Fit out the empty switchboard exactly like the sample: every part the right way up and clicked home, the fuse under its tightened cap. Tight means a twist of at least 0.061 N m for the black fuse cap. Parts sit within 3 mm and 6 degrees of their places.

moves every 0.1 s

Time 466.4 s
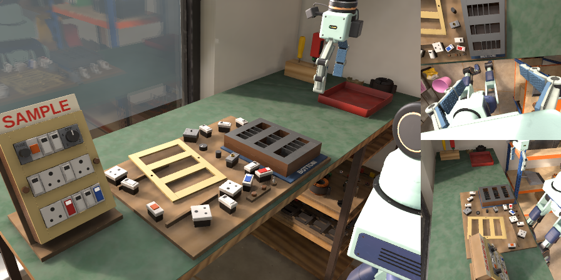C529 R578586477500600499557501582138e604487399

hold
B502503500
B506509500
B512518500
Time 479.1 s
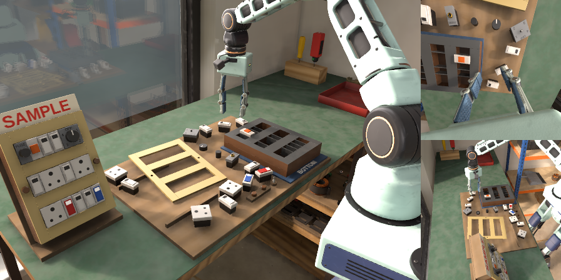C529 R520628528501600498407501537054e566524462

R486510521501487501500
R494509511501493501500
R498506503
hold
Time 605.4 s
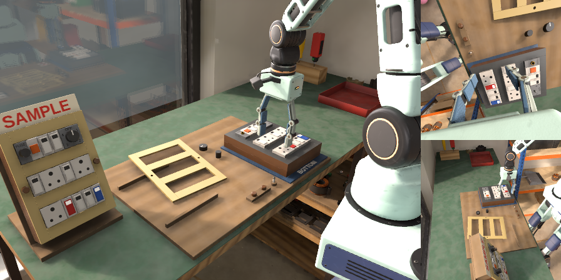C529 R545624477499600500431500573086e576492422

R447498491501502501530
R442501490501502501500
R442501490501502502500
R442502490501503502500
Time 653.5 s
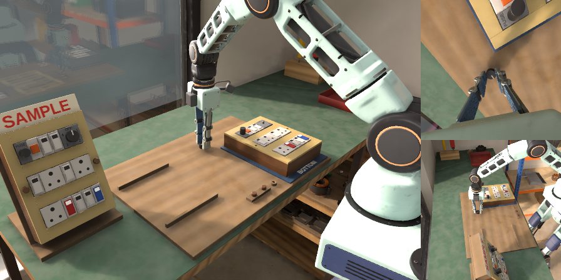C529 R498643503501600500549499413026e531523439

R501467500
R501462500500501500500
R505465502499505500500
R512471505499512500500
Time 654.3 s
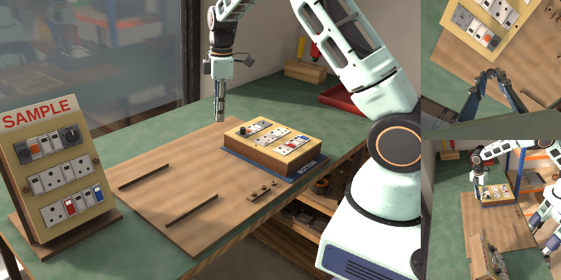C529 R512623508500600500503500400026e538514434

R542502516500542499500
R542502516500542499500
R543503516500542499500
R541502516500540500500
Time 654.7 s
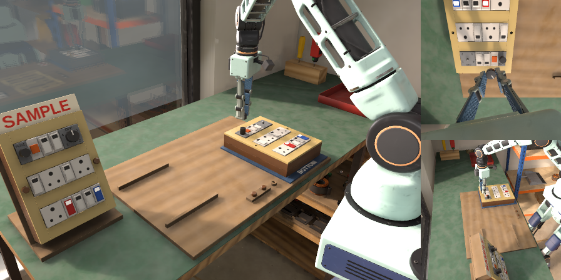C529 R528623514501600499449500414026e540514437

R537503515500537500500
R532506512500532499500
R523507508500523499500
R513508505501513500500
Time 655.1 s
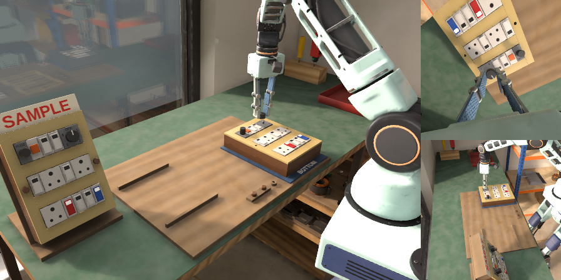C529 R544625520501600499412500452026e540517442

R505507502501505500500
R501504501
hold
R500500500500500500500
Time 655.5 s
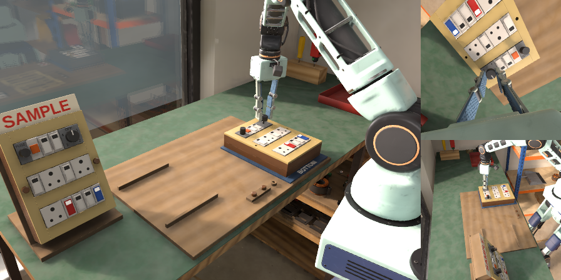C529 R546628521501600500409500459026e540518443

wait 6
R500501500
R500503500
R500507500500501500500
R500510501
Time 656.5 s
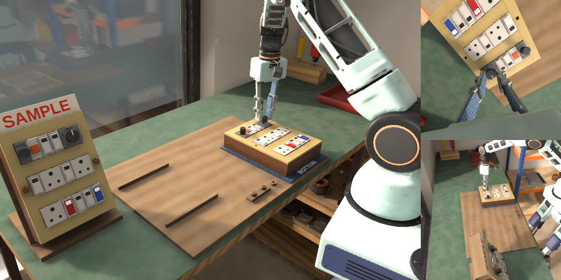C529 R546629521501600500409500460026e540519443

R500512501
R500512500
R500511500500500500500
R500512501
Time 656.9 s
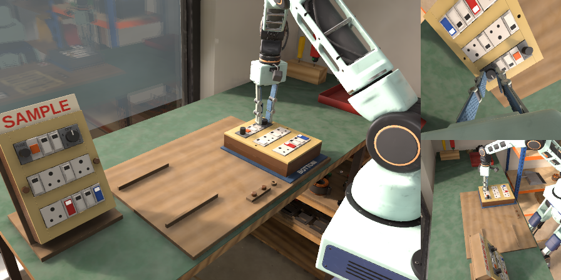C529 R546631521500600500408500460026e540520444

hold
R500511500
hold
hold
R500507500
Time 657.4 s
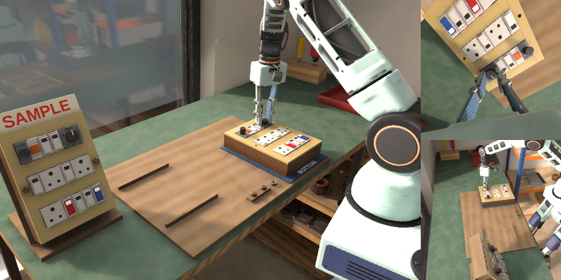C529 R546632521500600500409500459025e540520444

R500503500
R500500500
R500497500
hold
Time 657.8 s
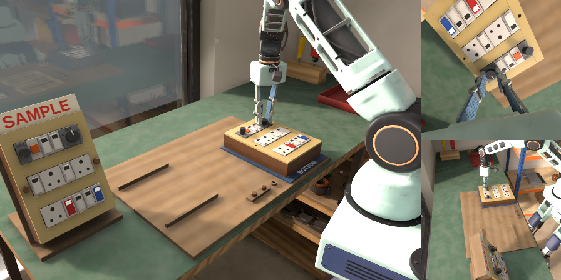C529 R546632521501600499409500460025e540520444

hold
R500498500
R500500500
hold
R500500500500501500510
hold
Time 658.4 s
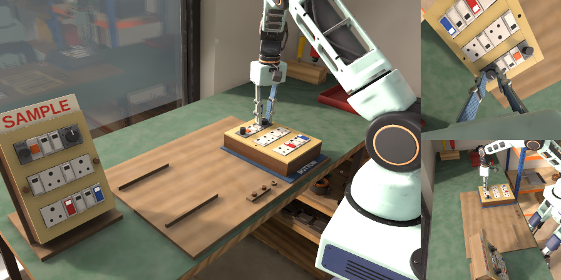C529 R546632521500600499408500460026e540520444

hold
hold
hold
R500498500
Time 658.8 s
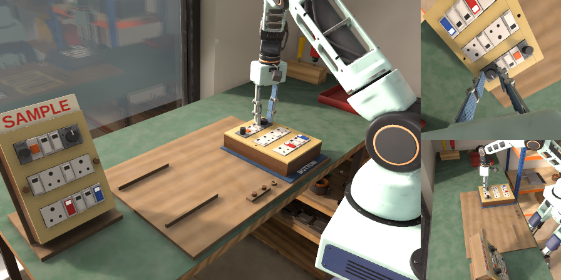C529 R546631521500600499408500460035e540520444

R500494499
R500485498500499500500
R500479495500497500489
R499479484500491500500
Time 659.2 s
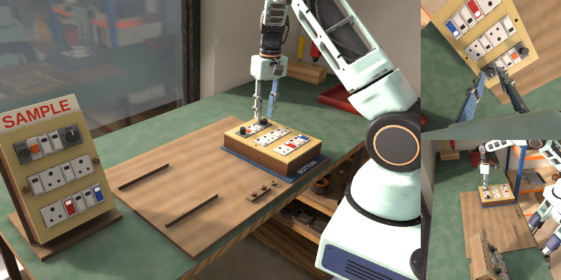C529 R546626520500600500409500458035e541517441

R498484471500483500500
R496491456500475500500
R494498445500469499500
R494501440500467499500
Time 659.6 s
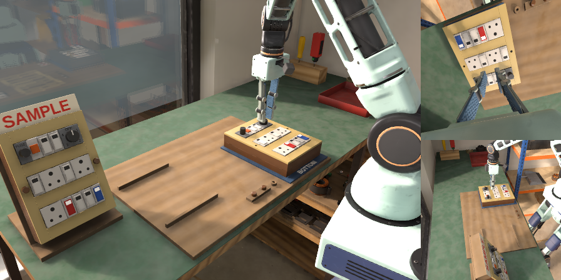C529 R544621502500600500430501429025e546504427

R494502438499466500500
R494502437499465500500
R494501438499465499500
R494501438499466499500
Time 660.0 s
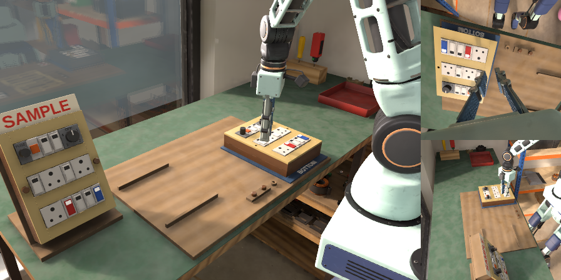C529 R541622474500600501476501403025e559493410

R494503440499467499500
R496508449499472500500
R497513461498478500500
R497520476498487499500
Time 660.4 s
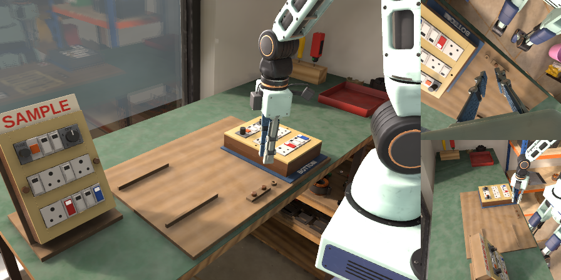C529 R539625451500600501520501402025e570489402

R498524489499494500500
R500522496
R501516500
R500509500
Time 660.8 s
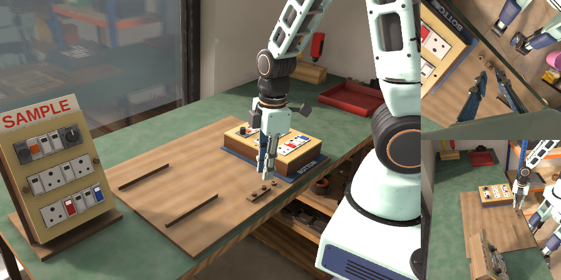C529 R538634449501600500525500403025e561491405

hold
R500501500
hold
R500500500
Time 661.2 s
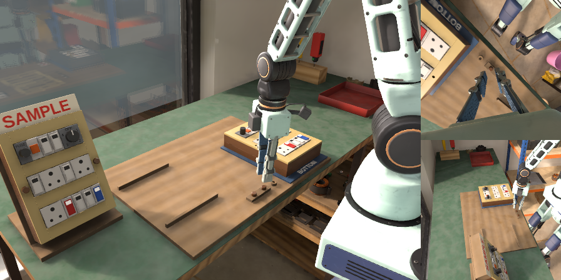C529 R538635449501600500525500403025e560492406

hold
hold
hold
hold
R500503500
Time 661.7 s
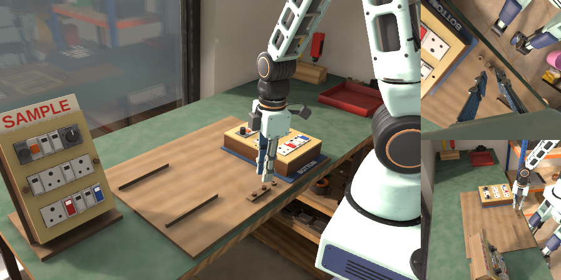C529 R538635448500600500525500403025e561492406

R500506500
R499511500
R499515499
R500516499
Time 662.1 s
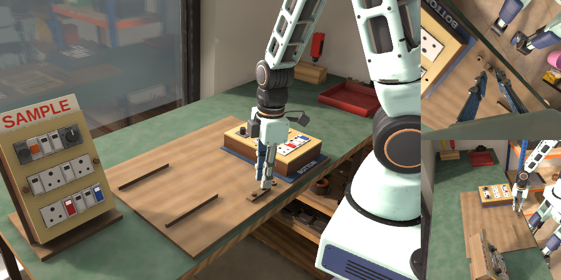C529 R538641448501600500525500403025e556494409

R501513500
R500507500
R499503500
hold
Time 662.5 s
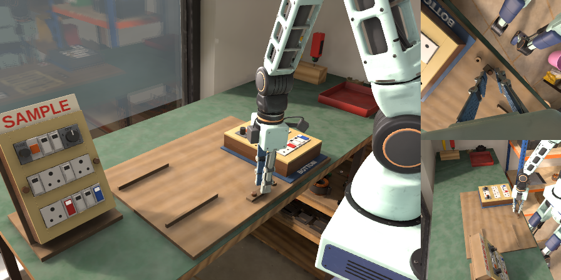C529 R538644448501600500525500403025e553495411

hold
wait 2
R500500500500500500483
hold
hold
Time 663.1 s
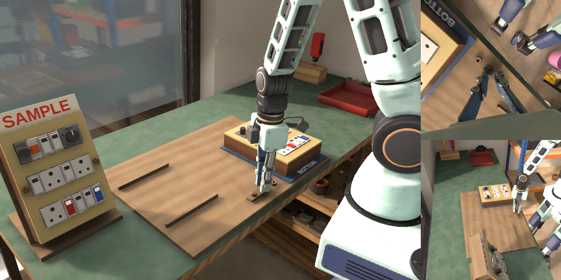C529 R538644448501600500525500403013e553496411

hold
hold
R500500500500500500495
R500499500
R500497500
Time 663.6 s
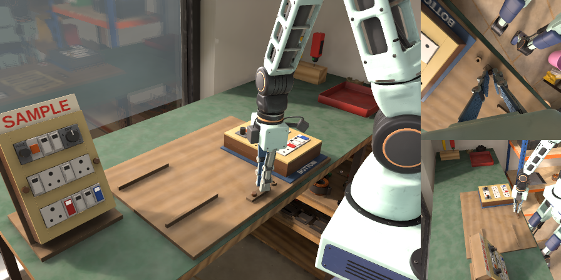C529 R538644448501600500525500403013e553495411

R500491500
R500482500
R500472500
R500464500
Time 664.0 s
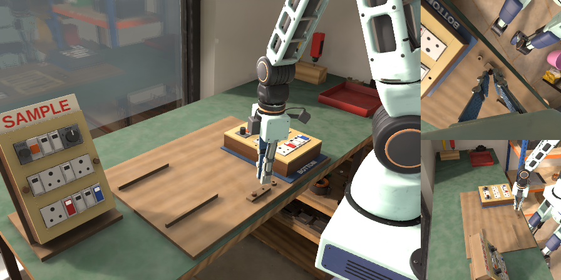C529 R538636448500600500525500403013e560492406

R500464506500498499500
R500469515500494499500
R498479529499488499500
R497490545499482499500
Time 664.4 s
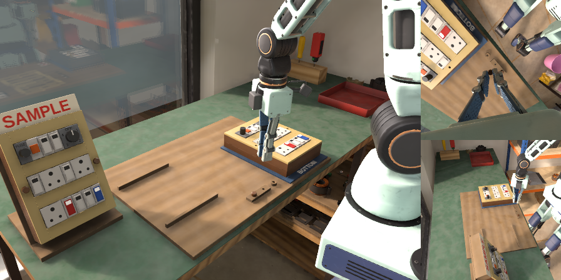C529 R538623455500600500534500406013e569489403

R496499555500478500500
R496503557501477500500
R497507550501480500500
R497512538501484501500
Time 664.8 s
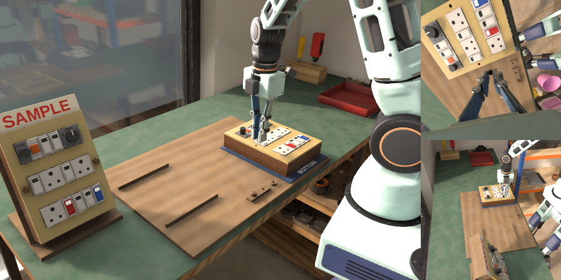C529 R537623478501600499562498422013e556496416

R498514525501489501500
R499513512
R499510503
R500505501
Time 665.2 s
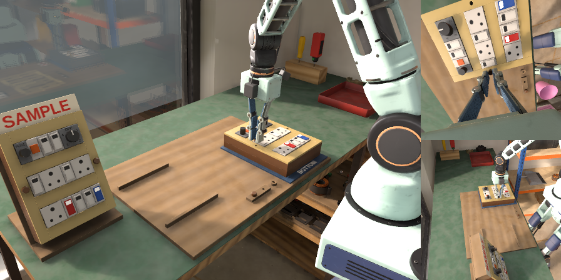C529 R536629485500600499569499428013e552500423

R500502500500499500500
hold
hold
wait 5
R500501500
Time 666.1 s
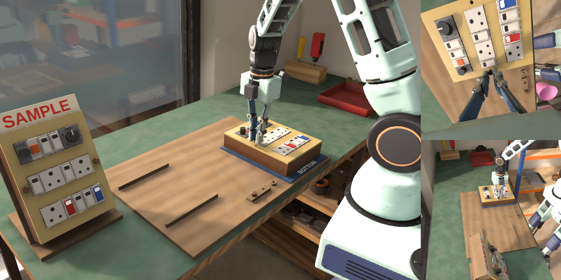C529 R536630485500600499570499429013e552500423

R500502500
R500505500
R500508499
R500509499
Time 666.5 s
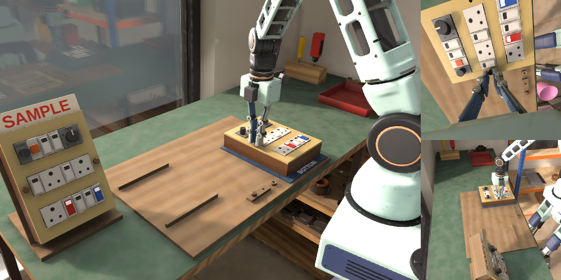C529 R536632485501600499570499429013e551501424

R500508500
R500508500
R499509500
hold
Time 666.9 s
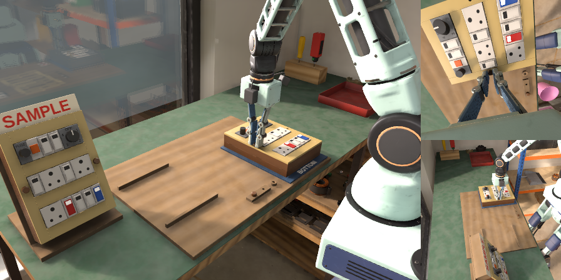C529 R536633485500600500570499429013e551501425

hold
hold
R499504500
R499502500
R499499500
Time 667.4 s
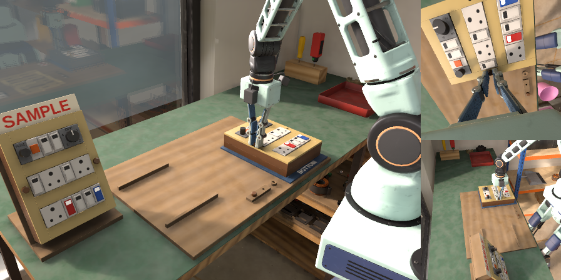C529 R536633485501600499570499429013e551501425

R499497500
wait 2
R499498500
R499500500
hold
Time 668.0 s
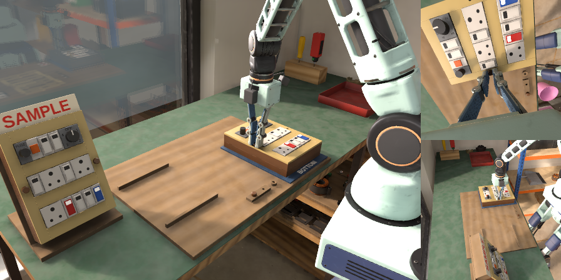C529 R536633485501600499570499429013e551501425

R499500500500500500510
hold
hold
hold
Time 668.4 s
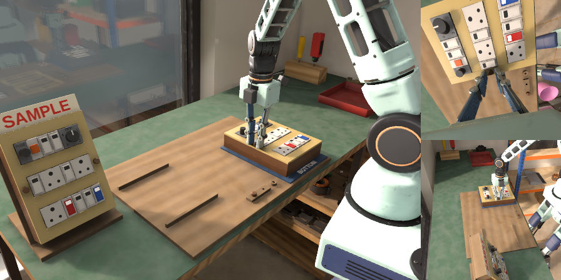C529 R536633485501600499570499429023e551501425

R501500500
R501497500
R501493500
R500484499
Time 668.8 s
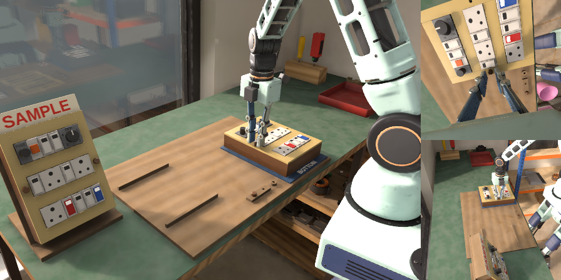C529 R536630485501600499570499429023e551500424

R499478496500500500503
R499478486
R499483474
R497490459
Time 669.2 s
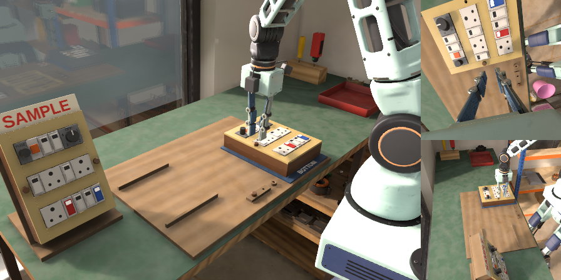C529 R535622479500600500570500429026e557495416

R496498447
R496502440
R496504441
R496509448
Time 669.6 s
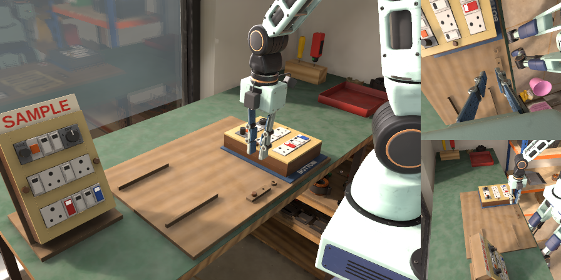C529 R533623451501600500570500429026e568490403

R497514460
R498521475
R499525488
R500522496
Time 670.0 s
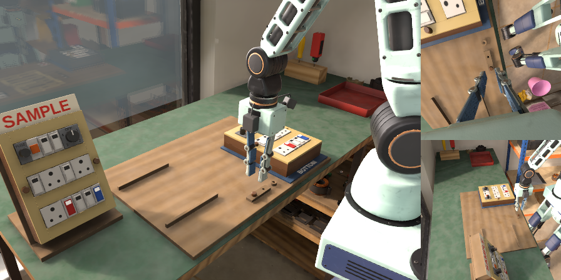C529 R532631442501600500570499429026e565490402

R500516500
R500509500
R500504500
hold
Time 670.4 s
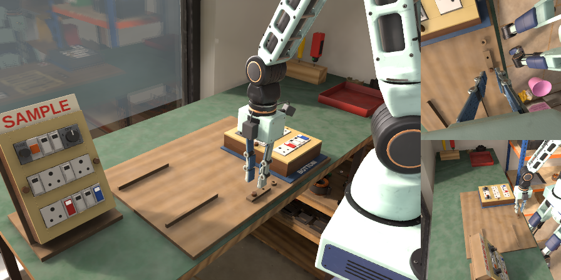C529 R532636442501600499570499429026e560492404

hold
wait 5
R500503500
R500506500
R500511500
